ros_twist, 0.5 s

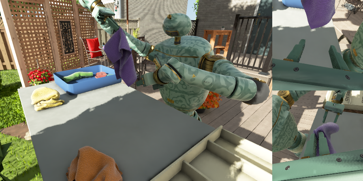R 539 -71 1211, -33 69 -64, 90 44 1, 8. L 516 115 983, -15 -86 -48, -98 17 0, 60. Base. Camera 975 620 1232, -58 -72 -39, -78 62 1

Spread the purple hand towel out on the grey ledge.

right_twist: {linear: {x: -0.009, y: 0.001, z: 0.001}, angular: {x: -0.03, y: 0.00, z: 0.16}}
right_gripper: {position: 0.007}
left_twist: {linear: {x: -0.007, y: -0.003, z: -0.001}, angular: {x: 0.01, y: 0.00, z: -0.02}}
left_gripper: {position: 0.060}
cmd_vel: {linear: {x: 0.000, y: 0.000}, angular: {z: 0.000}}
